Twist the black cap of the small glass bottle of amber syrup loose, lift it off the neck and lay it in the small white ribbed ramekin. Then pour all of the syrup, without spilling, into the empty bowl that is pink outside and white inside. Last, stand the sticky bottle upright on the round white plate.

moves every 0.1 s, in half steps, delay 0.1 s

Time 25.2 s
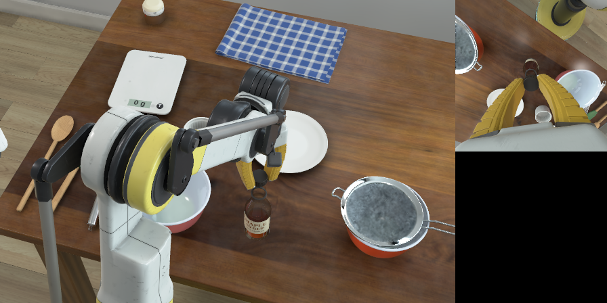C553 R508770436500600500409500458028e468648356

R486492527512510495500
R477486544520516493500
R472482556525520492500
R467480565530522494500
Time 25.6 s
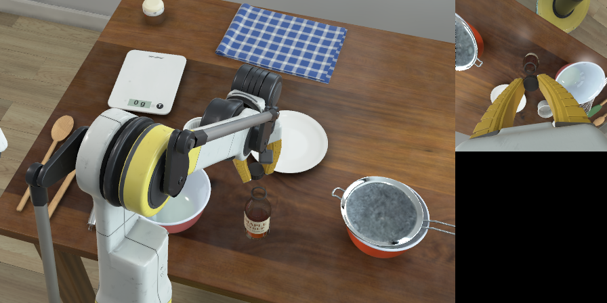C553 R506769441503600507407505464028e467647354

R463482573534524498500
R460490579532526502500
R460498579531528506500
R456508585527530508500
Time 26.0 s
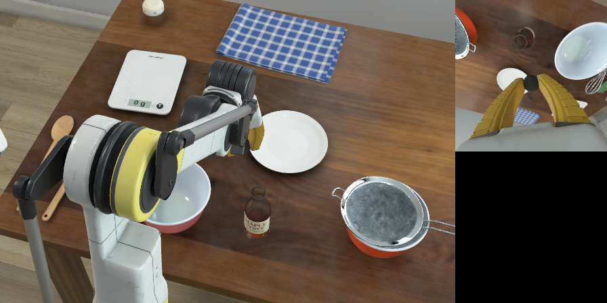C553 R499765455509596526403514482028e464647353

R454516588523532512500
R452526588517534517500
R454532586509534519500
R456538581501534520500
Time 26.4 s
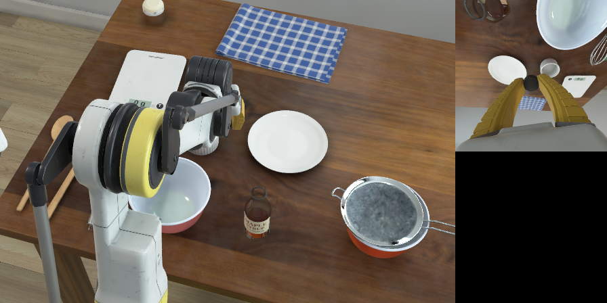C553 R489768473509592538400507507028e464649362

R459542575495532520500
R465546567489532519500
R468550556483532517500
R473556546481532515500
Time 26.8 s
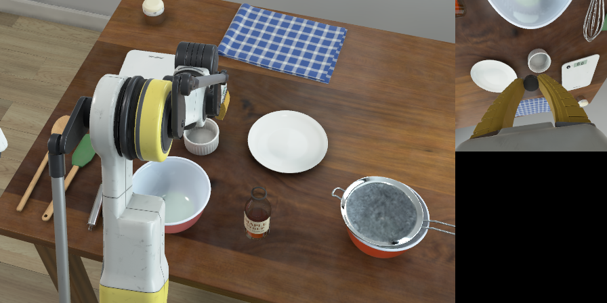C553 R481777488506594534405495530028e465656380

R479558538479530514500
R484560529477530512500
R488562523475530510500
R489560517477530508500
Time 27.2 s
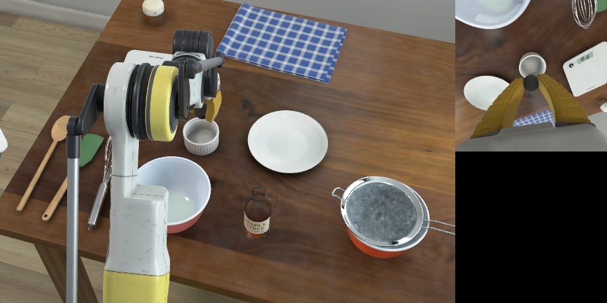C553 R477787496503598521413492549028e465667396

R491552513478526506500
R493538511482520503500
R495526508486512501500
R498514502494506500500
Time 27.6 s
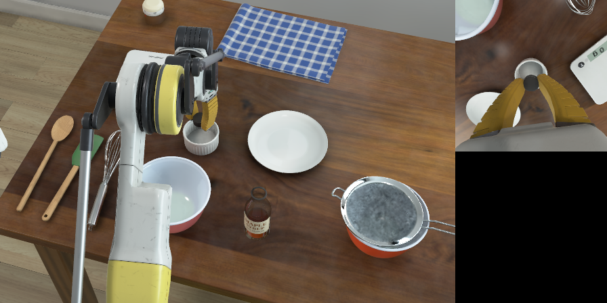C553 R474800499500600503426498567028e465679407

R500506500
hold
hold
R502514500
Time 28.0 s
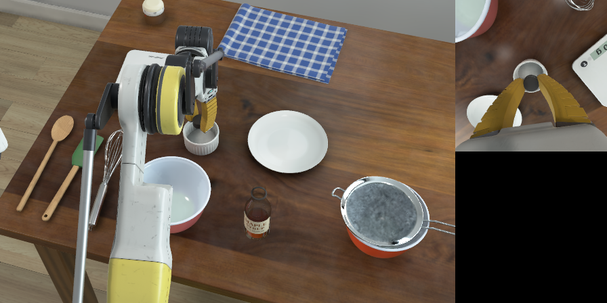C553 R474801500500600500428500569028e465681409

R504530500
R504542500
R502546500
R500538498
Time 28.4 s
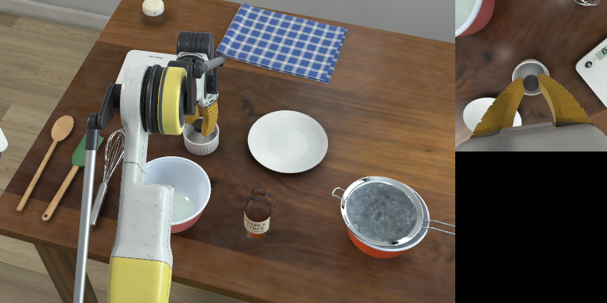C553 R475807500500600500428500569028e466684411

R500528500498500500510
R500514500498500500506
R500506500500500500500
hold
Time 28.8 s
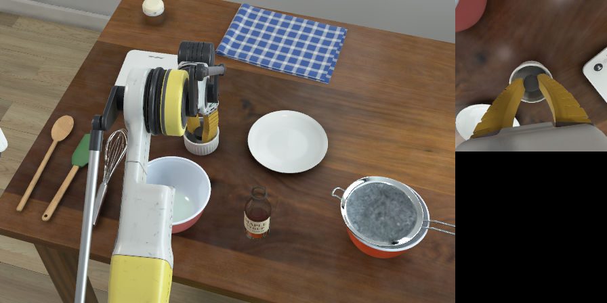C553 R475813500500600500428500569029e466687414

hold
hold
hold
hold
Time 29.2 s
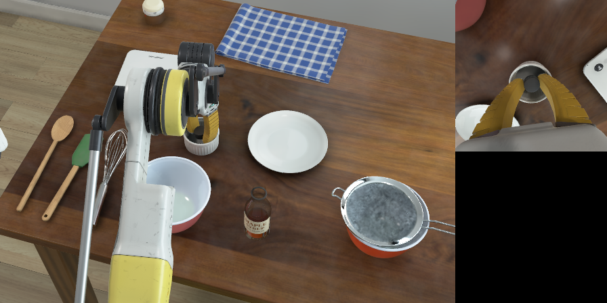C553 R475813500500600500428500569032e466687414

hold
R500478502500504502500
R502454500498506504540
R519434487497512508540
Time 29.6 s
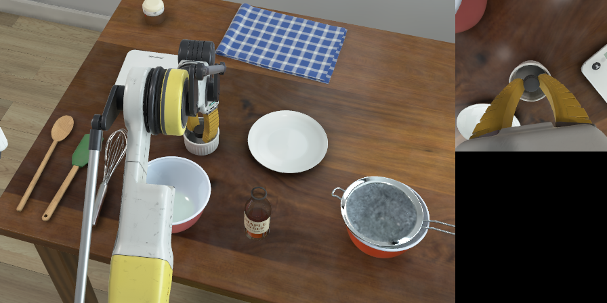C553 R475810500499600500429500571032e466686413

R540424473495520510540
R559424458495526512540
R566428445493528515540
R570434437493528517540
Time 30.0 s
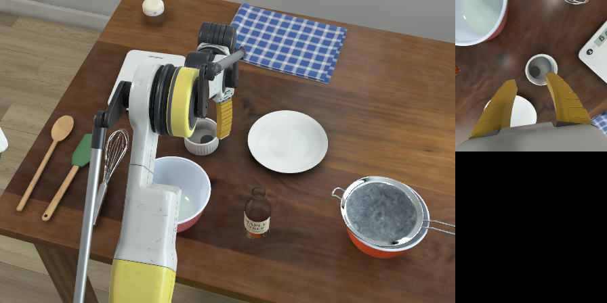C553 R483795493491600497440497580079e471678406

R571436433493528517529
R567440429493528517500
R565440425493530517500
R561442423493530519500
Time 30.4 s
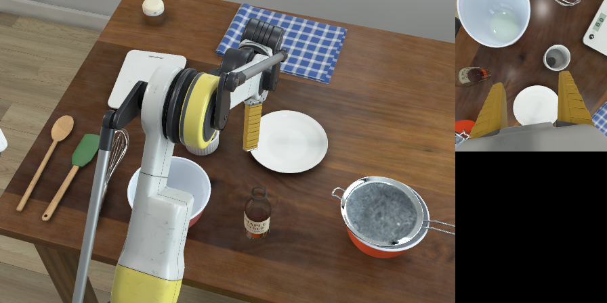C553 R497782479479598496458494591111e478668394

R558440418493530519500
R554446416495530518500
R548452414495530520500
R544462415496532522500
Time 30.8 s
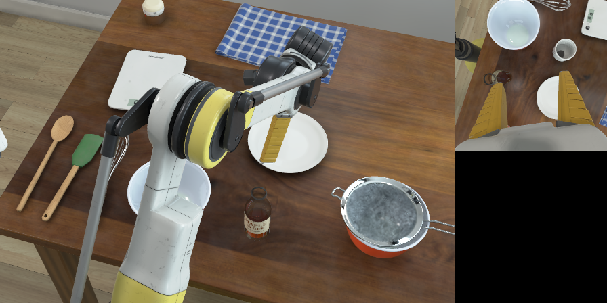C553 R509770462465594500480493598111e483661381

R538472419496532522500
R535488425498532522500
R529504432498532522500
R524524440498532522500
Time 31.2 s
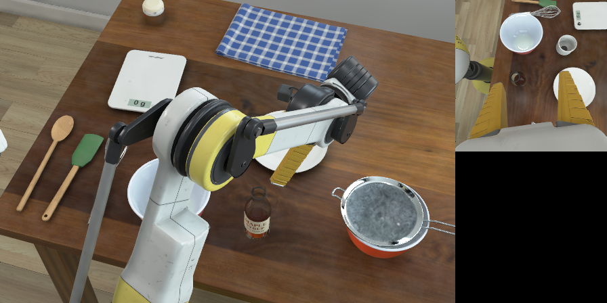C553 R517765446452587508504493600111e487656370

R520542446498532522500
R515564455500530524500
R509578463500528524500
R502584470499526520500
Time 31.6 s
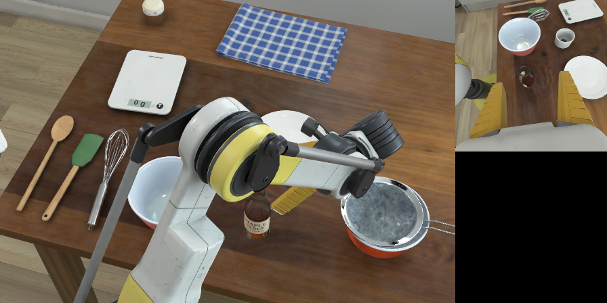C553 R520775436441578521528495596111e495659368

R496578476499520516500
R491566485499514512500
R491554491499510508500
R493532492
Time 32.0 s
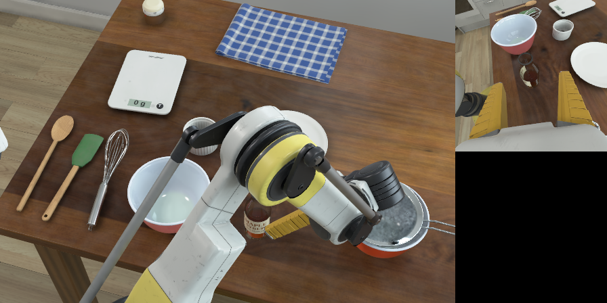C553 R520789432437572529540499591111e507667372

R498512496
R500500500498500500500
hold
R500500500
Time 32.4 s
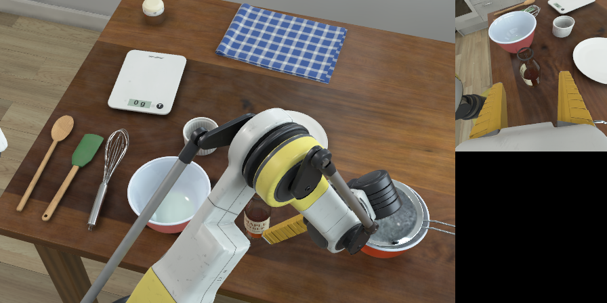C553 R519793431436571530543500590111e509670373

R498504500
R486516507
R473532514500500500486
R457542519
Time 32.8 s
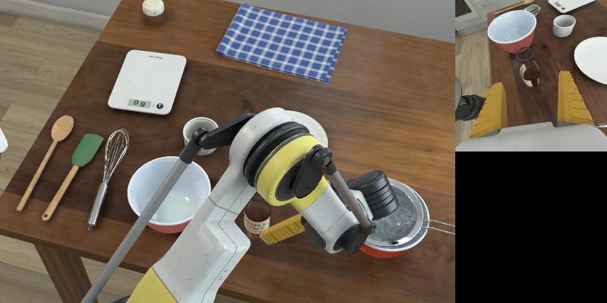C553 R517795432436571530543500590111e510671374

R448546524500500500474
R451538522
R463526517
R483512509
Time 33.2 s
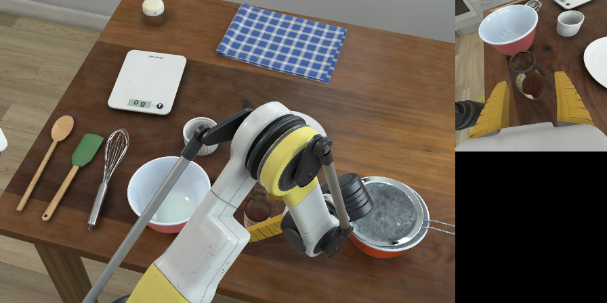C553 R507804436436571530543500590086e510675381

hold
R500500500
R500498498500500500460
R500500500500500500460
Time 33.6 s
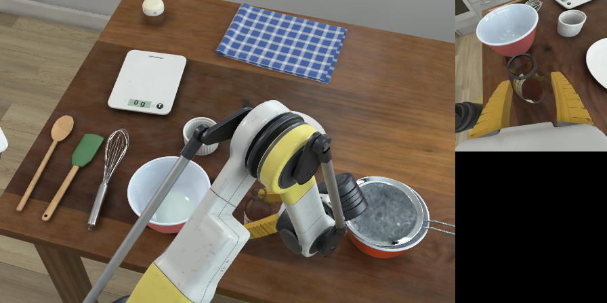C553 R506805437436571530543500590080e510676383

R500500500500500500460
R500500500500500500490
R500500500500500500490
R500500500500500500490
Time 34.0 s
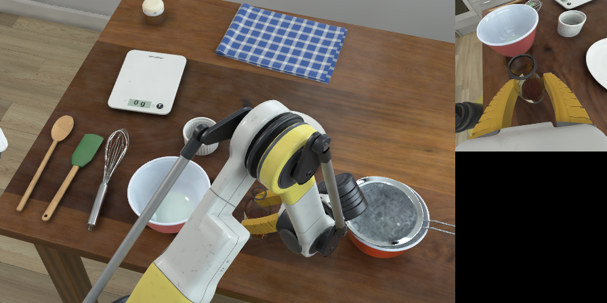C553 R506805437436571530543500590054e510676383

hold
hold
hold
hold
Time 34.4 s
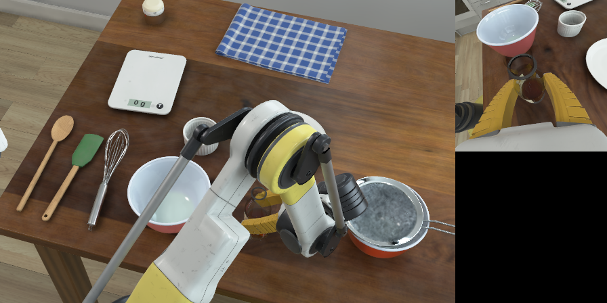C553 R506805437436571530543500590054e510676383

hold
R500482502498498496500
R500464502496496494500
R494446504491494489500
R488440507487492483500
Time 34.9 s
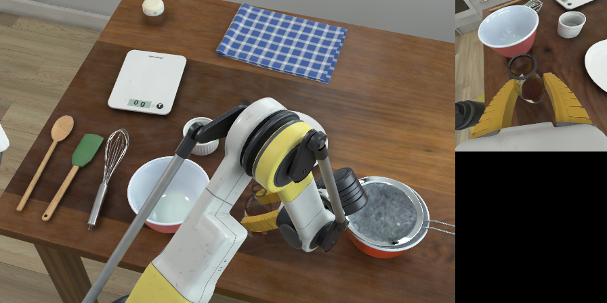C553 R506801437437573528541501591054e507673381

R481444509484490477500
R471452512484486473500
R467460512486486469500
R467464512486486467500
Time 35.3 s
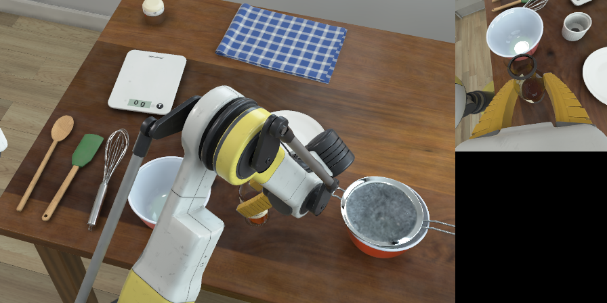C553 R503790439447584515535505594054e493662376

R469466510488486467500
R469470510490484467500
R471472512494484466500
R471474510496484466500
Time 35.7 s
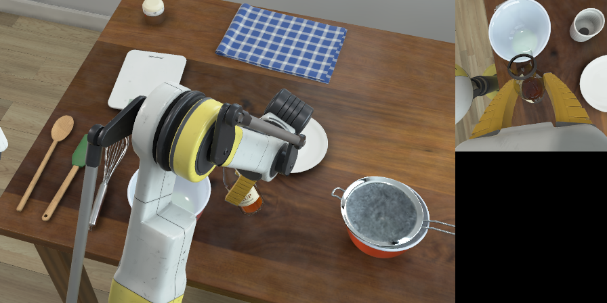C553 R496784441468595502526507596054e478654371

R473476510498482468500
R473480512498482468500
R475486512500484468500
R477492512502484470500
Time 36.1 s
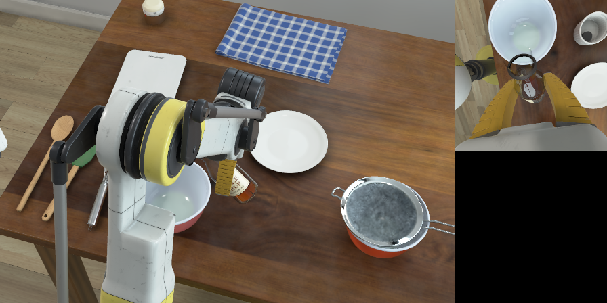C553 R490779444491600496515505599054e469651367

R481498509504484474500
R483502509502486478500
R486504507503490484500
R490504505503494488500
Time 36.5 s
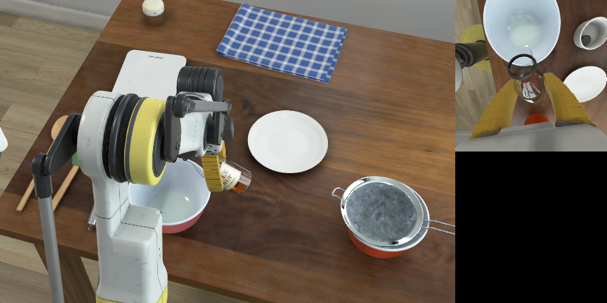C553 R486779446512599498505501600054e464650365

hold
R498500500500498498500
hold
hold
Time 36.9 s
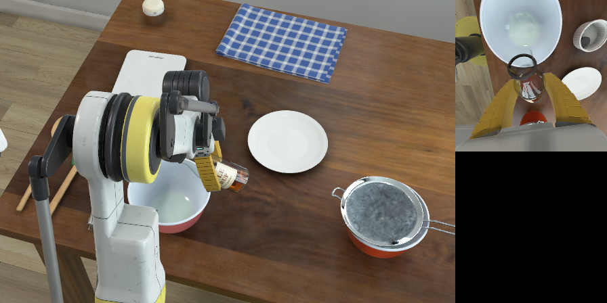C553 R485780446517599500502500600054e462650366

R508502499501500490500
R514506499501500480500
R516512501500500470500
R514512499498500468500
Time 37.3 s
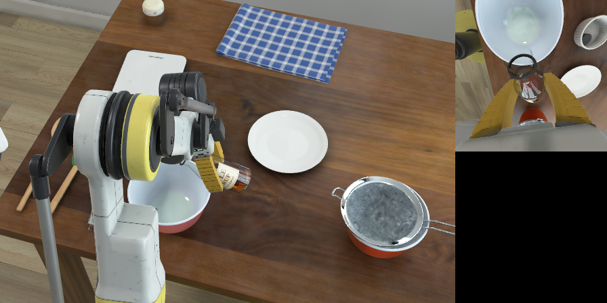C553 R486781446523597500502500600054e462651367

R510510499500500466500
R508506499500500466500
R506500500500500468500
R506498500498502470500
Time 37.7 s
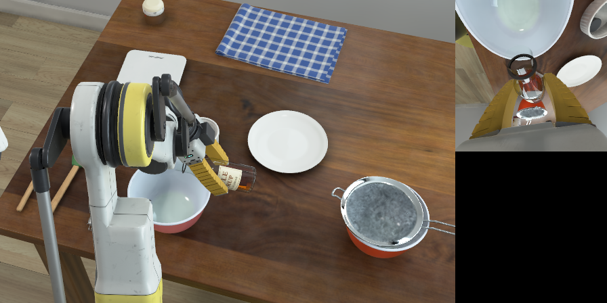C553 R489783446545589500502500600054e459653374

R504494500500502472500
R502494500500500474500
R502494500498500476500
R500494500499500480500
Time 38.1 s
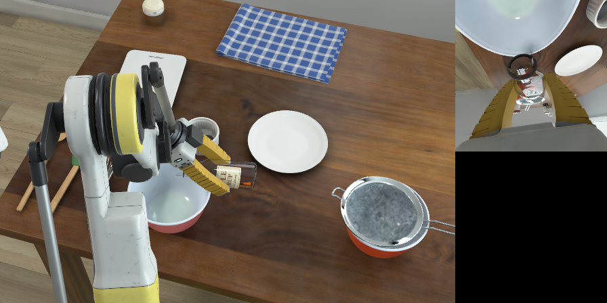C553 R490782446563578499502499600054e455656380

R500492500499500480500
R500490500499500480500
R498490500499500480500
R496490500501500480500
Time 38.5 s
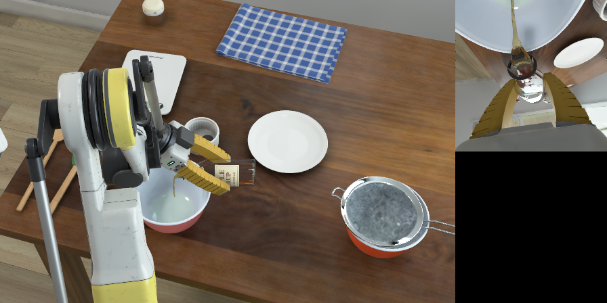C553 R490781446573568499502500600054e451659385

R496490498501500480500
R496490500499500480500
R496490500499502480500
R496490500501502482500
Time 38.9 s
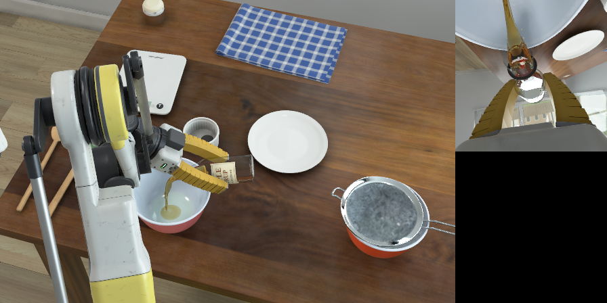C553 R490779446582557499501500600054e448663389

R496488500501500480500
R494486500499500480500
R492484501499500480500
R492484501499500480500
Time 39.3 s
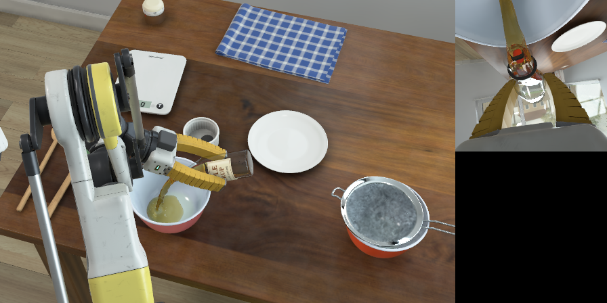C553 R489777446589545498502500600054e444667394

R494484500501500480500
R494484500501500482500
R492486501499502482500
R492488499499502484500
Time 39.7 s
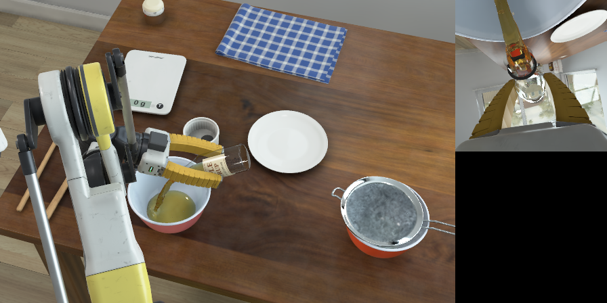C553 R487774446594533499502500600054e440670397

R494490500499500486500
R496492498499500490500
hold
R498498500500500498500
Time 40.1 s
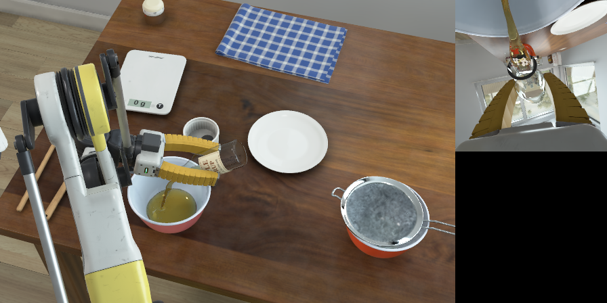C553 R486772446597523498502500600054e438674400

hold
hold
hold
R500500500
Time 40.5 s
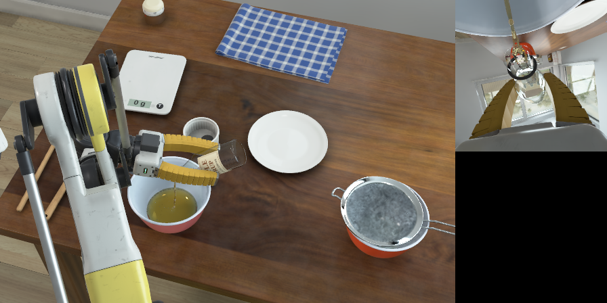C553 R486772446597523498502500600054e438674400

hold
hold
hold
hold
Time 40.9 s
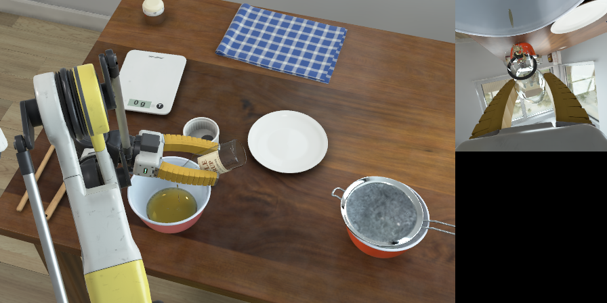C553 R486772446597523498502500600054e438674400

hold
hold
hold
hold
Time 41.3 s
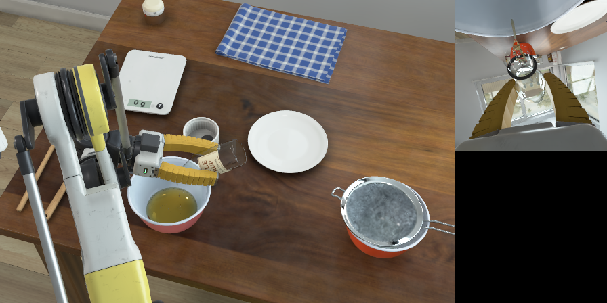C553 R486772446597523498502500600054e438674400

hold
hold
hold
hold
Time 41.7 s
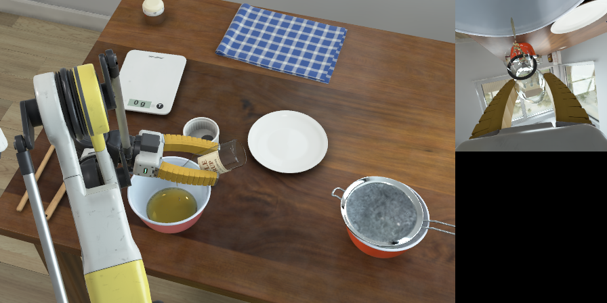C553 R486772446597523498502500600054e438674400

hold
hold
hold
hold
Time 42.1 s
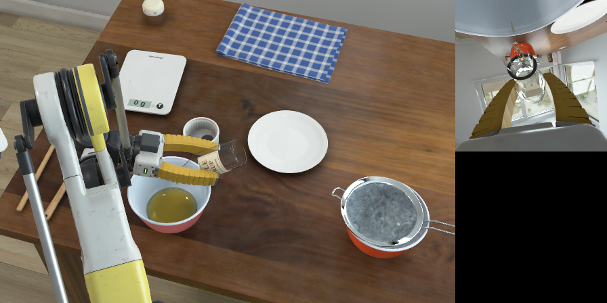C553 R486772446597523498502500600054e438674400

hold
hold
hold
hold
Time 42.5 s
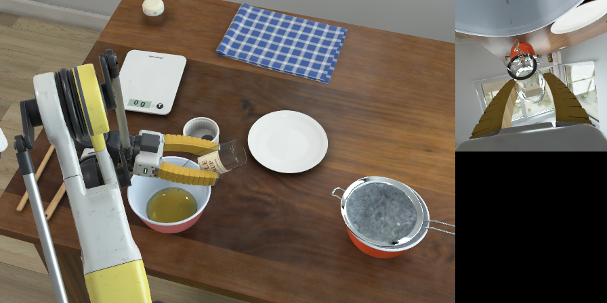C553 R486772446597523498502500600054e438674400

hold
hold
hold
hold
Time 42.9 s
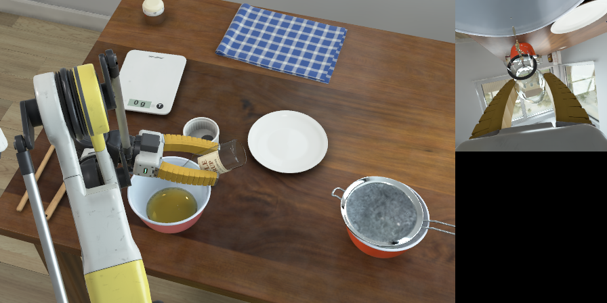C553 R486772446597523498502500600054e438674400

hold
hold
hold
hold
